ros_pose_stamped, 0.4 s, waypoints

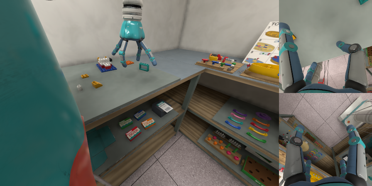R 456 -360 250, 0 0 -100, 1 100 0, 126, tips 0 -73 123, 72 0 123, 0 72 123, -72 0 123. L 342 382 119, -2 7 -100, 94 35 0, 75, tips 0 44 123, 96 0 109, 0 -44 123, -96 0 109. Base. Head 52 34. Camera 132 69 224, 51 65 -57, 78 -62 0
right_pose: {position: {x: 0.4560, y: -0.3598, z: 0.2502}, orientation: {x: -0.005, y: -1.000, z: 0.002, w: 0.001}}
right_gripper: {position: 0.1261}
right_thumb: {thumb_x: 0.0000, thumb_y: -0.0726, thumb_z: 0.1232}
right_index: {index_x: 0.0724, index_y: 0.0000, index_z: 0.1233}
right_middle: {middle_x: 0.0000, middle_y: 0.0725, middle_z: 0.1232}
right_ring: {ring_x: -0.0725, ring_y: 0.0000, ring_z: 0.1232}
left_pose: {position: {x: 0.3421, y: 0.3823, z: 0.1194}, orientation: {x: -0.571, y: -0.820, z: -0.021, w: 0.027}}
left_gripper: {position: 0.0747}
left_thumb: {thumb_x: 0.0000, thumb_y: 0.0442, thumb_z: 0.1232}
left_index: {index_x: 0.0963, index_y: 0.0000, index_z: 0.1085}
left_middle: {middle_x: 0.0000, middle_y: -0.0439, middle_z: 0.1229}
left_ring: {ring_x: -0.0959, ring_y: 0.0000, ring_z: 0.1085}
base: {forward: 0.0000, left: 0.0000, turn_left: 0.000}
head: {pan: 0.901, tilt: 0.602}

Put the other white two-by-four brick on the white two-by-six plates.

right_pose: {position: {x: 0.4558, y: -0.3599, z: 0.2503}, orientation: {x: -0.005, y: -1.000, z: 0.001, w: 0.002}}
right_thumb: {thumb_x: 0.0000, thumb_y: -0.0725, thumb_z: 0.1232}
right_index: {index_x: 0.0723, index_y: 0.0000, index_z: 0.1233}
right_middle: {middle_x: 0.0000, middle_y: 0.0723, middle_z: 0.1233}
right_ring: {ring_x: -0.0723, ring_y: 0.0000, ring_z: 0.1233}
left_pose: {position: {x: 0.3419, y: 0.3523, z: 0.1181}, orientation: {x: -0.598, y: -0.801, z: -0.023, w: 0.027}}
left_gripper: {position: 0.0751}
left_thumb: {thumb_x: 0.0000, thumb_y: 0.0443, thumb_z: 0.1231}
left_index: {index_x: 0.0960, index_y: 0.0000, index_z: 0.1086}
left_middle: {middle_x: 0.0000, middle_y: -0.0442, middle_z: 0.1230}
left_ring: {ring_x: -0.0961, ring_y: 0.0000, ring_z: 0.1083}
head: {pan: 0.899, tilt: 0.602}
